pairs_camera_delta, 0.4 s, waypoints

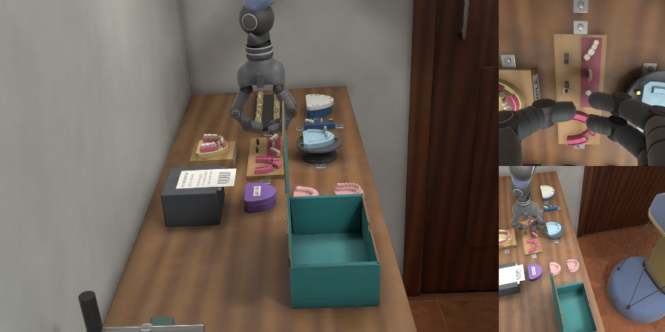R 39 -83 1437, 9 90 43, 99 -4 -12, 13, tips 0 -19 159, 15 17 161, -15 16 160. Base. Camera 634, -8 -89 -44

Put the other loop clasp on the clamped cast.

position x=-24 y=+27 z=+13 rotation rx=+0.9 ry=+7.7 rz=+4.1 grip=-1 thumb thumb_x=+0 thumb_y=+0 thumb_z=+0 index index_x=+0 index_y=+0 index_z=+0 middle middle_x=+0 middle_y=+0 middle_z=+0 | base forward=+0 left=+0 turn_left=+0.0
